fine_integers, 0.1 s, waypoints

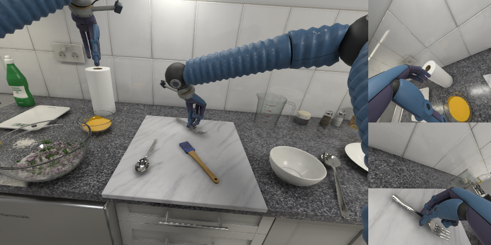R 726 -354 40, -1 5 -100, 21 -98 -5, 3, tips 14 30 144, 24 48 142, 6 49 142, -9 32 64. L 863 -28 283, 0 0 -100, -100 0 0, 116, tips 15 27 139, 23 -111 142, 6 -111 142, -10 -112 137. Camera 147 -41 399, 79 -38 -48, -41 -91 6
72607,-35405,3961,-30754,-3247,66,341,1416,3031,14415,2356,4843,14244,575,4902,14221,-875,3236,6351,86278,-2847,28349,22210,-22209,-63,11620,1518,2682,13881,2302,-11088,14217,602,-11086,14209,-1047,-11156,13744

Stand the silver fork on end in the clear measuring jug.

72547,-35705,5443,-30847,-3379,118,0,1569,4491,14331,2176,4127,13913,576,4270,13891,-874,3300,6127,86254,-2816,28369,22212,-22206,-48,11620,1518,2682,13881,2302,-11088,14217,602,-11086,14209,-1047,-11156,13744
